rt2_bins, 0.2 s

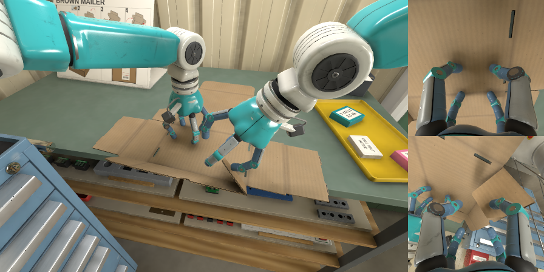R 409 17 87, 6 52 -85, -89 41 19, 66, tips 0 -40 123, 40 0 123, 0 40 123, -40 0 123. L 536 115 16, 0 1 -100, -56 83 1, 66, tips 0 39 123, 40 0 123, 0 -40 123, -40 0 123. Base. Head 9 42. Camera 158 13 350, 73 11 -67, 15 -99 0

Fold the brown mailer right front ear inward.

0 119 134 124 128 128 130 121 128 128 128 128 128 128 128 128 128 128 128 128 128 128 128 128 128 128 119 128 128 128 128 128 128 128 128 128 128 128 128 128 128 128 128 128
